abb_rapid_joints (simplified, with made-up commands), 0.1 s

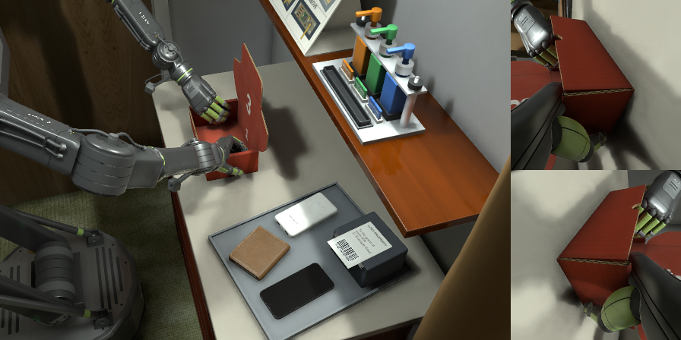R joints 78 39 -118 80 -42 4 69, 583 -160 820, 64 -3 -77, 0 100 -4, 3, tips 16 36 123, 20 54 125, 4 55 124, -12 54 122, -27 53 109. L joints 79 26 -121 79 -5 -6 39, 585 49 823, 67 -1 -74, 2 100 0, 4, tips 15 -38 123, 21 -57 124, 4 -58 124, -12 -58 122, -27 -58 109. Torso joints 465. Base. Camera 352 -1050 1781, 21 66 -72, 96 -28 1
T_ROB_R: MoveAbsJ [78.0,39.4,-118.5,79.9,-41.8,4.2,69.2], v10, fine, tool0;
T_ROB_R: g_MoveTo 3.4;
T_ROB_R: Set_thumb [15.8,36.2,123.4];
T_ROB_R: Set_index [20.4,54.4,125.2];
T_ROB_R: Set_middle [4.4,54.7,124.3];
T_ROB_R: Set_ring [-12.4,54.1,121.6];
T_ROB_R: Set_little [-27.2,53.1,109.0];
T_ROB_L: MoveAbsJ [78.7,25.6,-120.9,78.6,-4.6,-6.0,38.7], v10, fine, tool0;
T_ROB_L: g_MoveTo 3.8;
T_ROB_L: Set_thumb [15.2,-38.5,122.6];
T_ROB_L: Set_index [21.4,-57.0,123.8];
T_ROB_L: Set_middle [3.9,-57.7,124.0];
T_ROB_L: Set_ring [-12.3,-57.7,121.7];
T_ROB_L: Set_little [-27.4,-57.7,109.4];
Set_torso [465.2];
Set_base [0.0,0.0,0.0];

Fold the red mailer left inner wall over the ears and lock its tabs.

T_ROB_R: MoveAbsJ [74.9,38.9,-116.8,78.4,-42.9,2.8,67.3], v150, fine, tool0;
T_ROB_R: g_MoveTo 0.3;
T_ROB_R: Set_thumb [19.1,67.3,108.4];
T_ROB_R: Set_index [19.3,36.4,117.2];
T_ROB_R: Set_middle [4.5,48.8,121.1];
T_ROB_R: Set_ring [-11.5,49.3,119.7];
T_ROB_R: Set_little [-26.1,51.4,108.6];
T_ROB_L: MoveAbsJ [77.5,25.9,-119.5,78.2,-5.7,-6.0,38.0], v60, fine, tool0;
T_ROB_L: g_MoveTo 0.0;
T_ROB_L: Set_thumb [19.1,-66.4,108.7];
T_ROB_L: Set_index [20.4,-43.2,117.8];
T_ROB_L: Set_middle [4.2,-50.8,121.0];
T_ROB_L: Set_ring [-12.2,-52.7,119.6];
T_ROB_L: Set_little [-26.8,-55.7,108.3];
Set_base [0.0,0.1,0.0];
